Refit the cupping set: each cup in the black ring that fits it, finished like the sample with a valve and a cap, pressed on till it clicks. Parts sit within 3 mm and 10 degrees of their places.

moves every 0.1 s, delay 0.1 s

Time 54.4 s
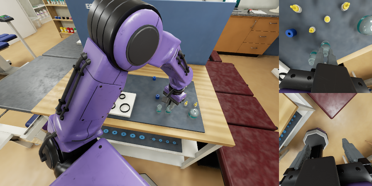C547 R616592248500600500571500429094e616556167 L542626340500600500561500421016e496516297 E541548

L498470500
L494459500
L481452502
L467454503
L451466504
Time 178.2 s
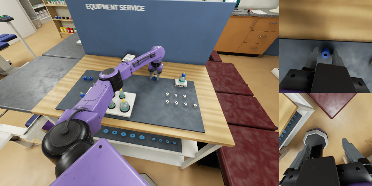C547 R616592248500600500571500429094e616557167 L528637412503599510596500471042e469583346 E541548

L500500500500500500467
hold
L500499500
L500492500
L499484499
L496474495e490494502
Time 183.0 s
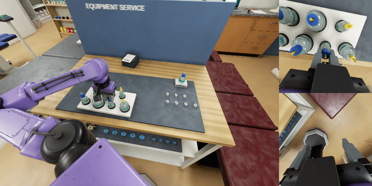C547 R616592248500600500571500429094e617557167 L460619346502599510598500479023e389575296 E541548

hold
hold
hold
L500503500
L500505500
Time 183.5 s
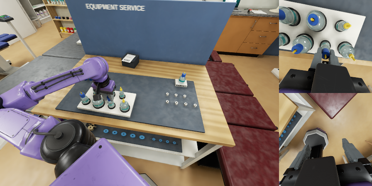C547 R616592248500600500571500429094e617557167 L460618346502599510598500479023e389574296 E541548

hold
L500502500
hold
hold
L500500500500500500519
hold
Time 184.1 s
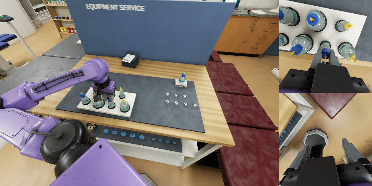C547 R616592248500600500571500429094e617557167 L460619346502599510598500479023e389575296 E541548

hold
hold
L500495500
L500486500
L498476502500499500500
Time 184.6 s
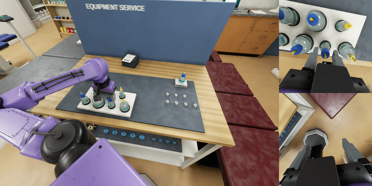C547 R616592248500600500571500429094e617557167 L460618347502599510598500479042e389575296 E541548

L494469506500496500500
L485471516499491500500
L473478529499486500500
L464489539498482500500
L459498543498479501500
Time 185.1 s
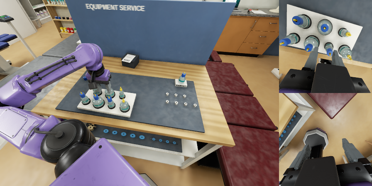C547 R616592248500600500571500429094e616557167 L454607354501600510600500492042e389572298 E541548

L459503543498478501500
L461506541499477501500
L463507539499477500500
L464508538499477500500
L465507537499477500500
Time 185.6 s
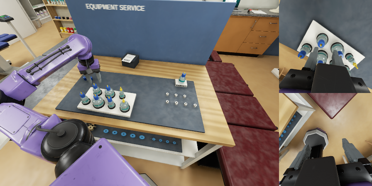C547 R616592248500600500571500429094e616557167 L436608372498600506597500526042e390571301 E541548

L465507537499477500500
L465507537499477500500
L465508537499477500500
L465508538500477500500
L464509539500477499500
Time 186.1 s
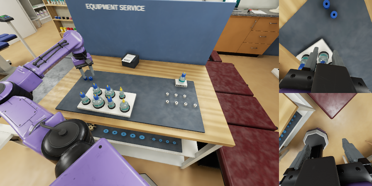C547 R616592248500600500571500429094e617557167 L420611389498600502581500559042e394570308 E541548

L463511540500477499500
L461515542499477499500
L464522540500479500500
L468529535500481500500
L477532525501485501500
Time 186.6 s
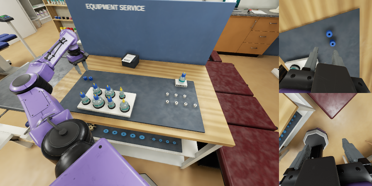C547 R616592248500600500571500429094e617557167 L404618407500600499556500583042e403572322 E541548

L486528515501490501500
L493519507501494501500
L497509502
hold
hold
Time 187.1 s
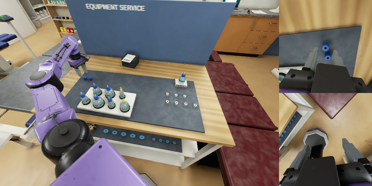C547 R616592248500600500571500429094e617557167 L398627412500600499545500589042e410575329 E541548

hold
L500507500
L501514500
L501521500
L500522500
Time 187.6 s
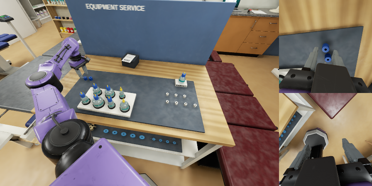C547 R616592248500600500571500429094e617557167 L399631412500600500545500589042e410575329 E541548

L500519500
L499514500
L500508500
hold
hold
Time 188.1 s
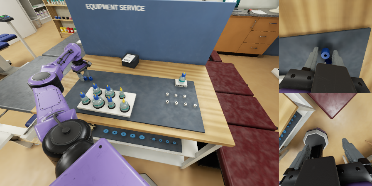C547 R616592248500600500571500429094e617557167 L398638412500600500545500589042e410576329 E541548

hold
hold
L500499500500500500460
L500499500500500500460
L500500500500500500460
L500500500500500500490
